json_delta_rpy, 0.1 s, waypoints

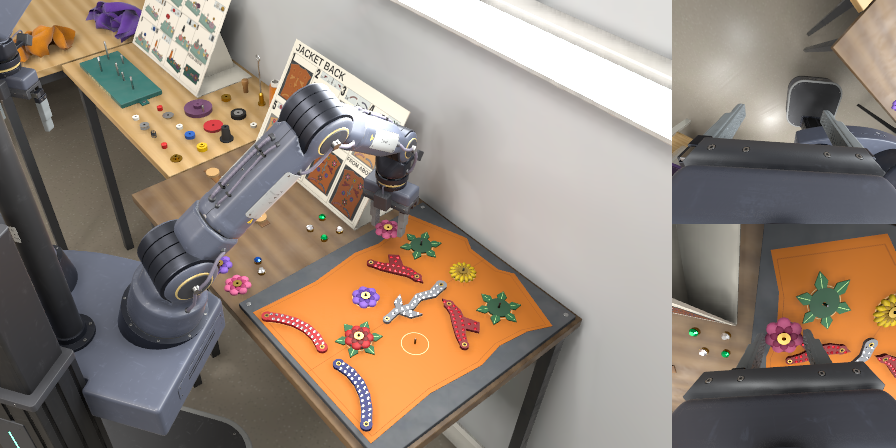R 447 -485 69, 0 0 -100, -29 -96 0, 54. L 340 300 259, 0 0 -100, 0 -100 0, 110. Base. Camera -645 -695 1086, 71 21 -68, 29 -96 0

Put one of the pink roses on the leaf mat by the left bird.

{"right": {"position": {"x": 4.1, "y": -27.2, "z": -3.5}, "rotation": {"roll": -0.4, "pitch": 0.0, "yaw": -0.6}, "grip": 0.40}, "left": {"position": {"x": -0.1, "y": 0.6, "z": -0.2}}, "base": {"forward": -0.2, "left": -0.6, "turn_left": 0.0}}
